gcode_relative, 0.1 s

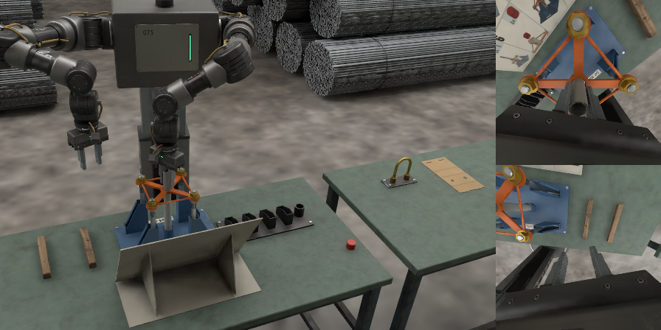R 428 -272 328, 0 0 -100, 51 -86 0, 42. L 440 -38 244, -1 0 -100, -74 -67 1, 25. Base. Camera 1871 -168 1230, -81 23 -54, 23 97 7

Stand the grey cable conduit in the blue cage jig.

T2 G91 G1 X-0.2 Y0.1 Z-2.0 A0.0 B0.0 C0.0 S49.6
